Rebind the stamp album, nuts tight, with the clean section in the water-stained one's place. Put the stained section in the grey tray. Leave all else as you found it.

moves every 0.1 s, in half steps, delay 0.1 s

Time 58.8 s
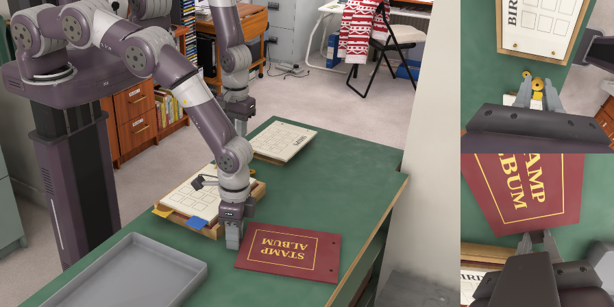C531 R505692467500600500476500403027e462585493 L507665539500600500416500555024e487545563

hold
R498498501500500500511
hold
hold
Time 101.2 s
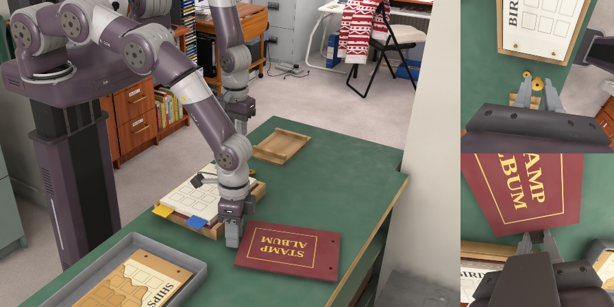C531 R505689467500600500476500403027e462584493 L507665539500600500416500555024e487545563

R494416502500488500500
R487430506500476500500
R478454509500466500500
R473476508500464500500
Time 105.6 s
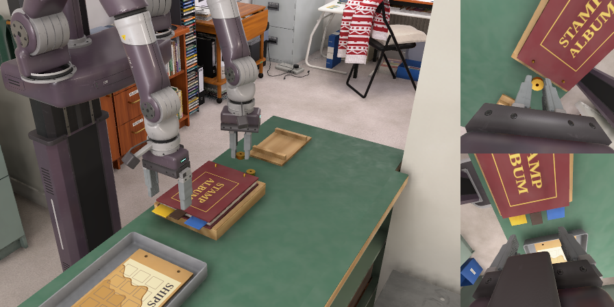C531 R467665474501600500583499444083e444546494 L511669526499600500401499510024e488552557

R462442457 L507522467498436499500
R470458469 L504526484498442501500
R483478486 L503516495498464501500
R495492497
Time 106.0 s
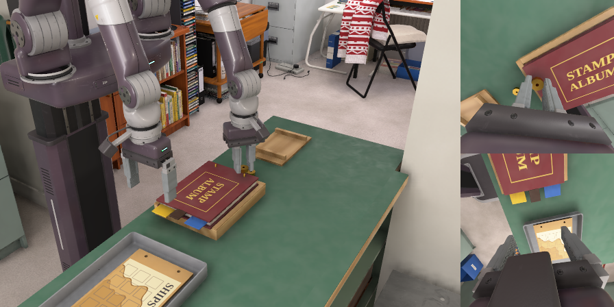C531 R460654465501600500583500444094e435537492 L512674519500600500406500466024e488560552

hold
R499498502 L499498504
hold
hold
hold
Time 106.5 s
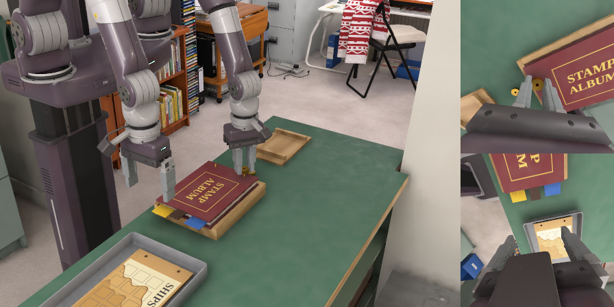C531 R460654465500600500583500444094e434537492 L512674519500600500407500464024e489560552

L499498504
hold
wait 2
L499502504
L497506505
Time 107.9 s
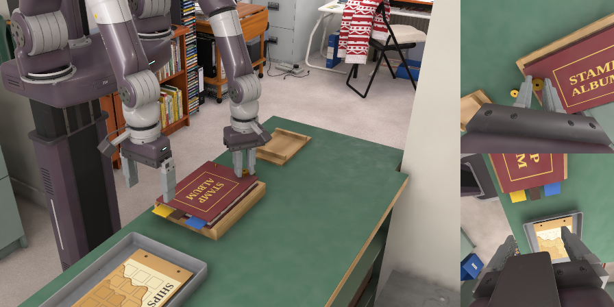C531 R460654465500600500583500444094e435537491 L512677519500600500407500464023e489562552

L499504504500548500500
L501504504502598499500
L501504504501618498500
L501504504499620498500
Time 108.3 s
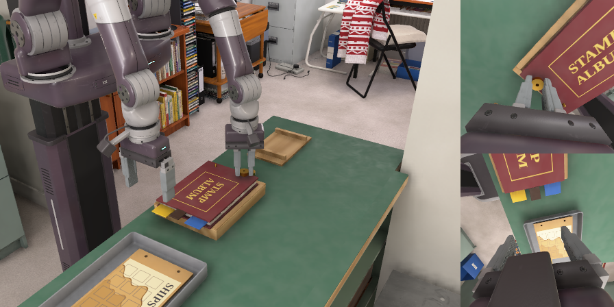C531 R460654465500600500583500444094e435537492 L512677519500600500400500509023e489562552

L503504503500620500500
L503504503501620498500
L503504503499620498500
L505504503499620498500
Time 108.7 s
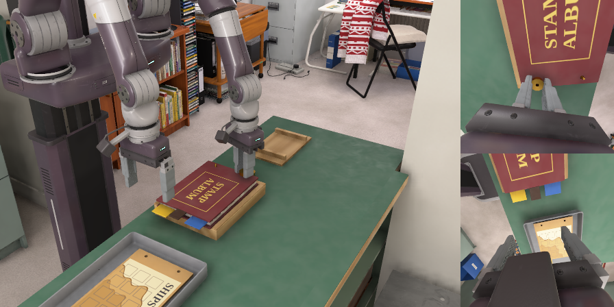C531 R460654465500600500583500444094e435537492 L512677519500600500436500576023e489562552

L504504501501620498500
L504504501501620498500
L504504501499620498500
L504504499499622498500
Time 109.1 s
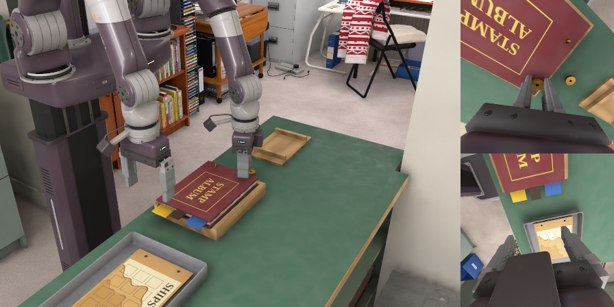C531 R460654465500600500583500444094e435537492 L512677519499600500529500596023e489563552

L504504499499620498500
L502504499499620498500
L501504498499620498500
L501504498499620498500
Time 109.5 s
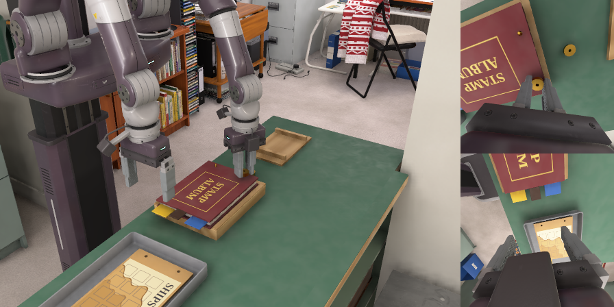C531 R460654465500600500583500444094e435537491 L512677519499600501593501537023e489563552

L499504498499620496500
L499502498499620496500
L499502498499620498500
L498502499499620498500
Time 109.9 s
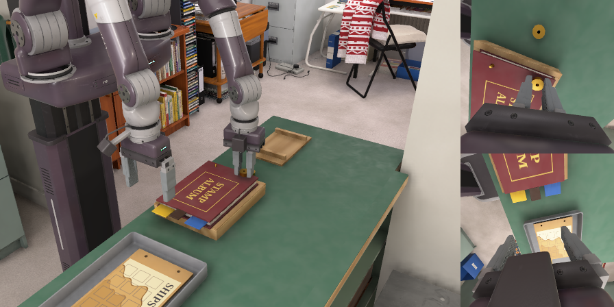C531 R460654465500600500583500444094e435537492 L512677519500600501593501462023e489563552

L498502501499620498500
L498502501499622498500
L498502501499622498500
L496502501500618500500
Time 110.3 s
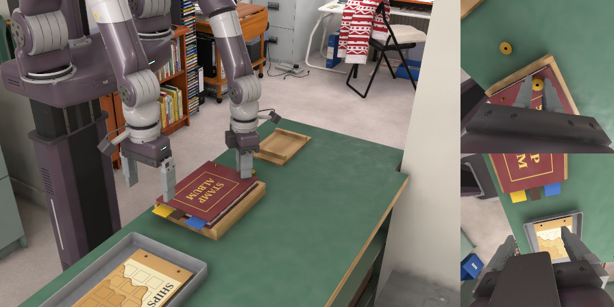C531 R460654465500600500583500444094e435537492 L512677519500600500528500404023e489563552

L497502503500604500500
L497502503500586500500
L497502503500564500500
L497502503500542500515
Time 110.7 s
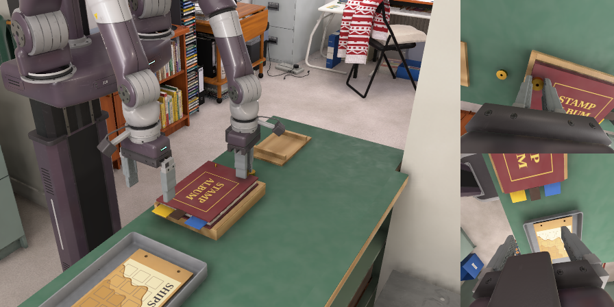C531 R460654465500600500583500444094e435537492 L512677519500600500449500414023e489562552

L497502503500522500500
hold
hold
L501498502499492498500
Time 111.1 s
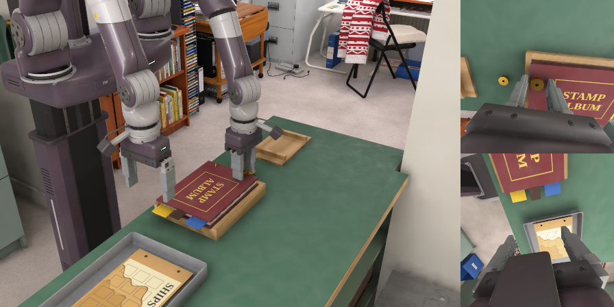C531 R460654465500600500583500444094e434537492 L512677519500600500437500422038e489563552

L501498502500452500500
L501498502498406501500
L501498502498386501500
L501498502500382500500
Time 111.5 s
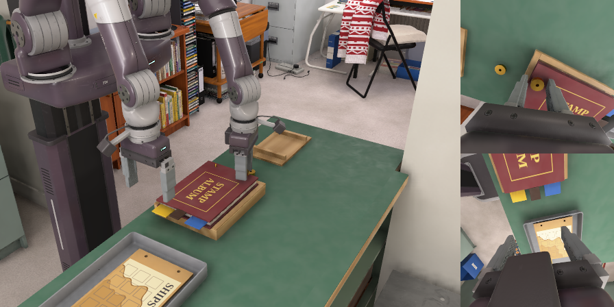C531 R460654465500600500583500444094e434537492 L512677519500600500479500402038e489563552

L501498502501382502500
L501498502500380500500
L501498502500380500500
L498498501498382501500
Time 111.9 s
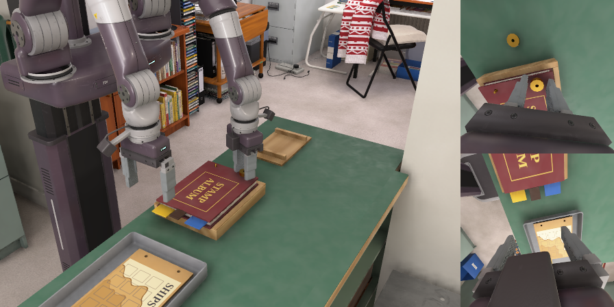C531 R460654465500600500583500444094e434537492 L513677519500600500563500422038e489563552

L499498502498382501500
L499498502499382502500
L499498502499382502500
L499498502500382500500
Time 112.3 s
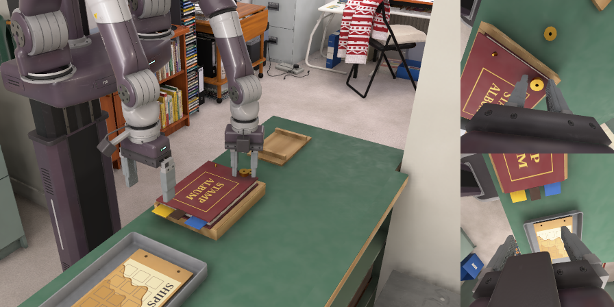C531 R460654465500600500583500444094e434537492 L512677519500600500600500499038e489563552

L499498502500382500500
L499498502498380501500
L501500502499380502500
L501500502499382502500
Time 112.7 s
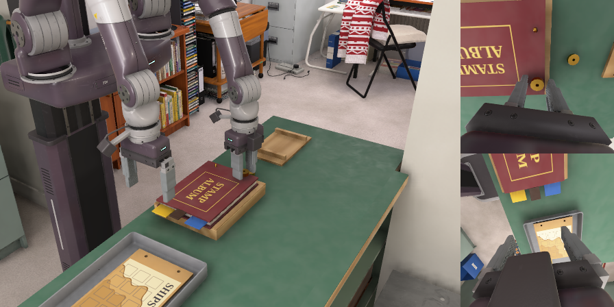C531 R460654465500600500583500444094e435537492 L512677519500600500572500569038e489563552

L499498502500382500500
L499498502500382500500
L499498502498382501500
L499498502498382501500
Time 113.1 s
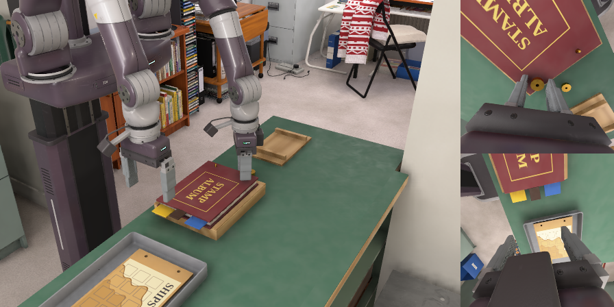C531 R460654465500600500583500444094e435537492 L512677519500600500492500600038e489563552

L499498502498382501500
L501498502498380501500
L501498502498380501500
L498498501501382502500
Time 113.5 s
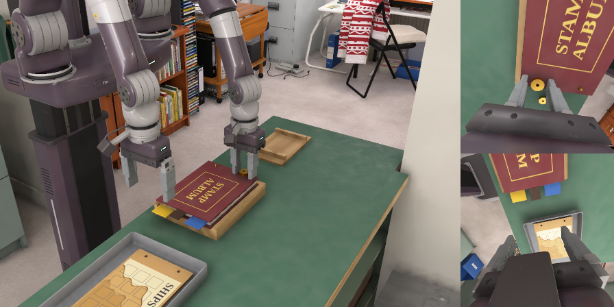C531 R460654465500600500583500444094e434537492 L513677519500600500412500547038e489563552

L499498502501382502500
L499498502500390500462
L499498502498430501500
hold
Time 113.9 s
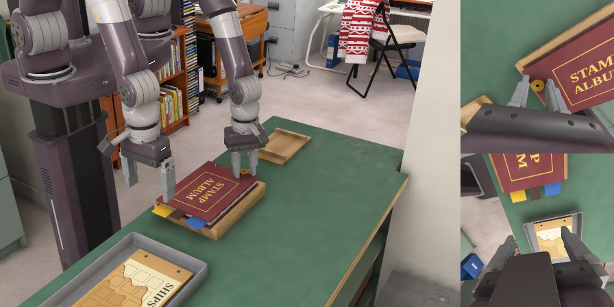C531 R460654465500600500583500444094e434537492 L512677519500600500405500468024e489563552

hold
hold
hold
L499498502499550498500
L499498502501598498500
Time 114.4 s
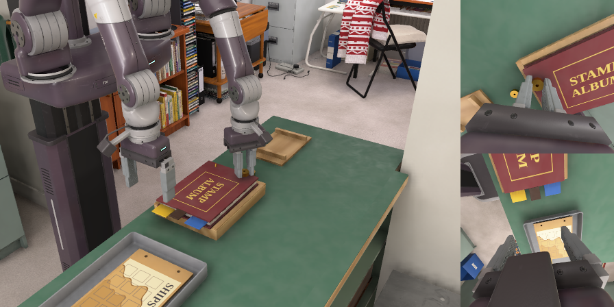C531 R460654465500600500583500444094e434537492 L512677519500600500407500464023e489563552

L499498502501616498500
L501498502499618498500
L501498502499620498500
L501498502499620498500
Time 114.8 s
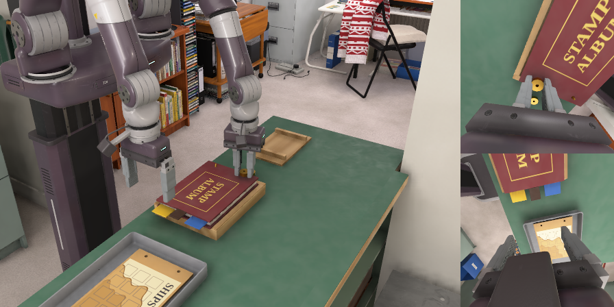C531 R460654465500600500583500444094e434537492 L512677519500600500409500541023e489563552

L501498502499620498500
L501500502499620498500
L501500502499618498500
L501500502499618498500
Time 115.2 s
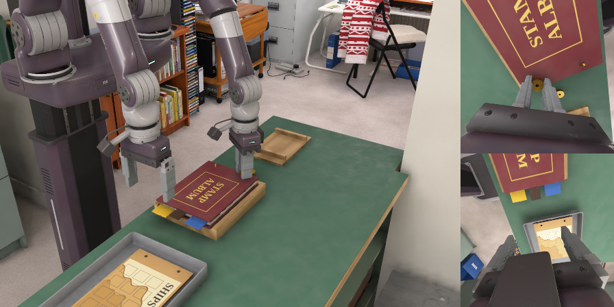C531 R460654465500600500583500444094e434537492 L512677519499600500475500597023e489563552

L501498502499620498500
L501498502499620498500
L501498502499618498500
L501498502499618498500
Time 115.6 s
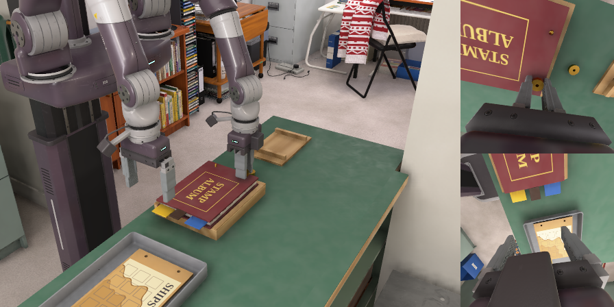C531 R460654465500600500583500444094e435537492 L512677519499600500550500587023e489563552

L501500502499620498500
L500500500499620496500
L500498500499620496500
L500498500499618498500
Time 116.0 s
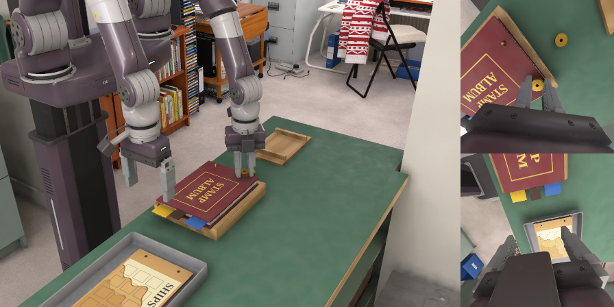C531 R460654465500600500583500444094e435537492 L512677519499600500600501505023e489563552

L500498500499618498500
L500498500499618498500
L501498502499620498500
L499498502499620498500
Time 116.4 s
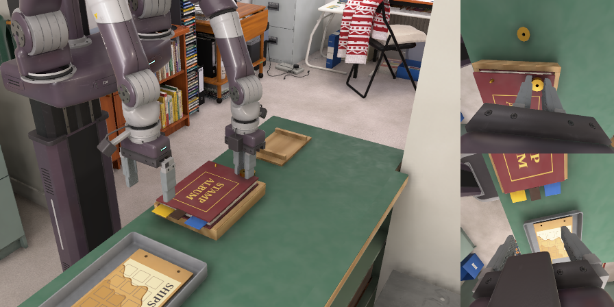C531 R460654465500600500583500444094e435537492 L512677519499600500567501426023e489563552

L499498502499620498500
L499498502499616498500
L499498502499604498500
L499498502499586498500
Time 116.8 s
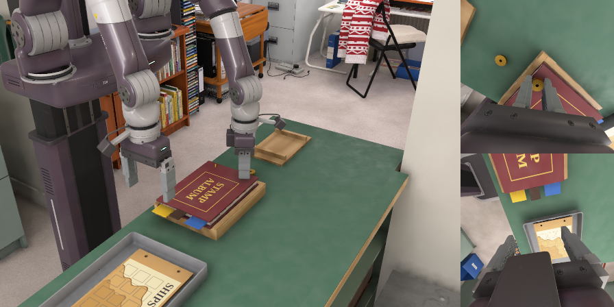C531 R460654465500600500583500444094e434537492 L512677519499600501485500401023e489563552

L499498502499562498500
L499498502499540498515
L499498502500520500500
hold
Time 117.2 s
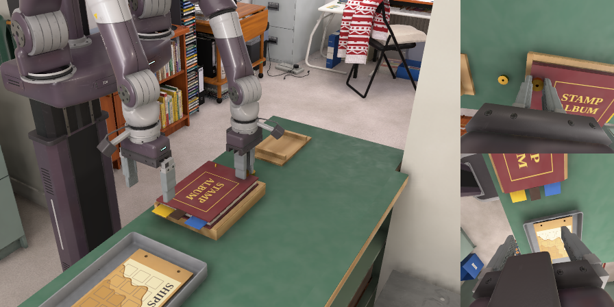C531 R460654465500600500583500444094e434537492 L512677519500600500440500420028e489563552

hold
L501500502499492498500
L501500502498452501500
L499498502498406501500
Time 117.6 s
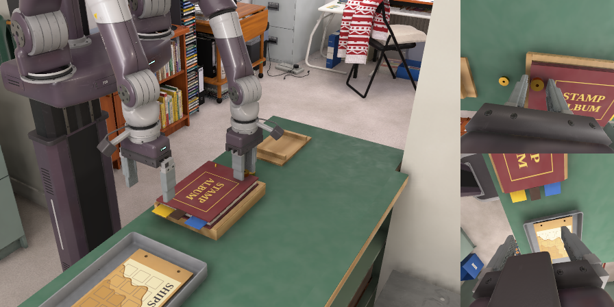C531 R460654465500600500583500444094e434537492 L512677519500600500439500421038e489563552

L499498502500384500500
L499498502500382500500
L499498502498382501500
L499498502498382501500
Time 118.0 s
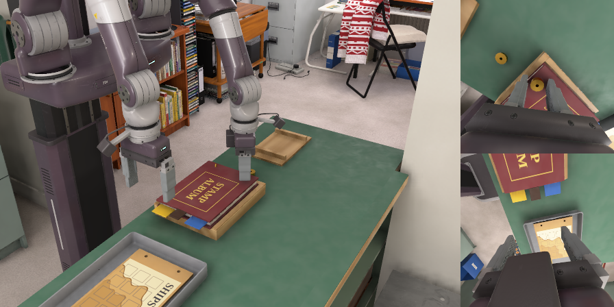C531 R460654465500600500583500444094e434537492 L512677519500600500512500401038e489563552

L499498502501382502500
L499498502501382502500
L501498502500380500500
L499498502498382501500
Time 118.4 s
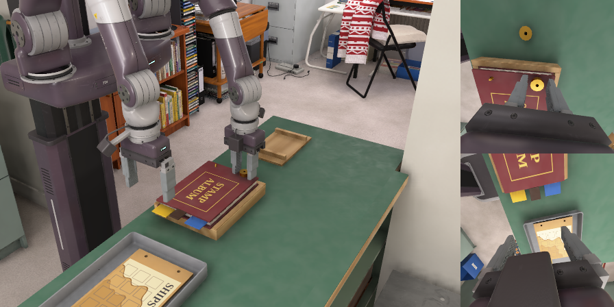C531 R460654465500600500583500444094e434537492 L512677519500600500578500437038e489563552

L499498502498382501500
L499498502498382501500
L499500502499382502500
L499500502499382502500
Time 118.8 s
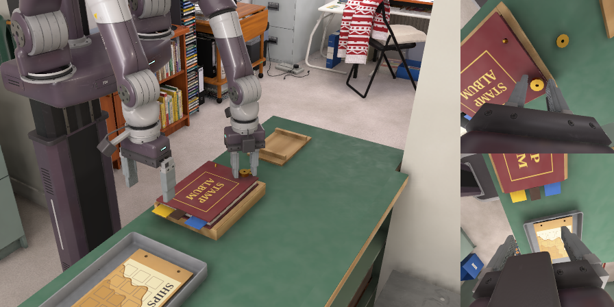C531 R460654465500600500583500444094e434537492 L512677519500600500595500532038e489563552

L501498502501380502500
L501498502500382500500
L499498502500382500500
L498498501498380501500
